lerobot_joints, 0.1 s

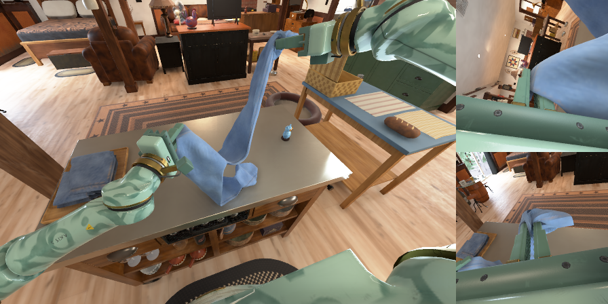R joints 95 79 -68 125 80 -50 51, 507 -283 1397, 89 37 -27, 38 -92 -1, 7. L joints 48 30 -68 127 -2 -64 0, 483 -4 1222, 86 -51 -1, -5 -7 -100, 8. Torso joints 453. Base. Head -17 46. Camera 110 -24 1498, 67 -21 -72, -29 -96 0
{"right_j1.pos": 94.8, "right_j2.pos": 79.4, "right_j3.pos": -68.4, "right_j4.pos": 125.2, "right_j5.pos": 79.8, "right_j6.pos": -49.9, "right_j7.pos": 50.6, "right_grip.pos": 6, "left_j1.pos": 48.2, "left_j2.pos": 30.4, "left_j3.pos": -67.9, "left_j4.pos": 126.7, "left_j5.pos": -1.8, "left_j6.pos": -64.4, "left_j7.pos": -0.1, "left_grip.pos": 7, "t1.pos": 452.9, "forward.pos": 0.0, "left.pos": 0.0, "turn_left.pos": 0.0, "pan.pos": -17.2, "tilt.pos": 45.8}

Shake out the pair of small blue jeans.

{"right_j1.pos": 92.9, "right_j2.pos": 80.8, "right_j3.pos": -69.6, "right_j4.pos": 125.0, "right_j5.pos": 80.6, "right_j6.pos": -48.0, "right_j7.pos": 47.2, "right_grip.pos": 7, "left_j1.pos": 55.1, "left_j2.pos": 32.9, "left_j3.pos": -70.7, "left_j4.pos": 128.6, "left_j5.pos": 3.3, "left_j6.pos": -66.0, "left_j7.pos": -5.7, "left_grip.pos": 7, "t1.pos": 453.3, "forward.pos": -0.2, "left.pos": 0.1, "turn_left.pos": 0.0, "pan.pos": -17.1, "tilt.pos": 45.8}
